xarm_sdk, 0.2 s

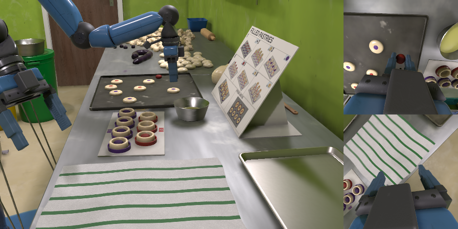R 394 -478 171, 50 -27 -82, -48 -88 0, 94. L 614 198 91, 7 1 -100, -2 -100 -1, 26. Base. Camera 681 -1099 456, -5 93 -37, 100 5 -1
right.set_servo_cartesian([394.5, -478.4, 171.0, 179.9, -34.5, -28.6])
right.set_gripper_position(850)
left.set_servo_cartesian([614.2, 198.0, 91.0, -179.5, -4.2, -0.9])
left.set_gripper_position(236)
base.move(0.0, 0.0, 0.0)

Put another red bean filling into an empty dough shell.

right.set_servo_cartesian([394.5, -478.5, 170.9, 180.0, -34.5, -28.6])
left.set_servo_cartesian([602.1, 146.3, 93.1, -180.0, -4.3, -2.1])
left.set_gripper_position(232)
base.move(0.0, -0.1, 0.0)
